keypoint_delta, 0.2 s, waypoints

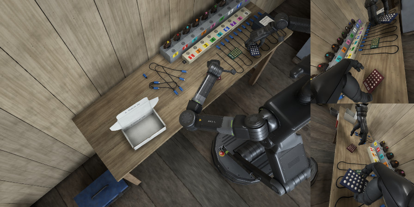R 502 1361 936, 1 100 0, -100 0 -9, 50, tips 15 12 125, 23 77 125, 6 77 125, -10 43 56, -22 41 51. L 253 1397 785, 0 100 0, -17 0 -99, 76, tips 15 -1 125, 24 -92 126, 6 -92 126, -10 -40 66, -21 -39 60. Base. Camera 1484, -8 92 39, 100 9 0

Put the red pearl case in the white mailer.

R500500500485500499515500501t500518498i499491499m500491498r500499500l500500500 L502512506508501495490500506t500501500i500500500m500500500r500500500l500500500 B500500500
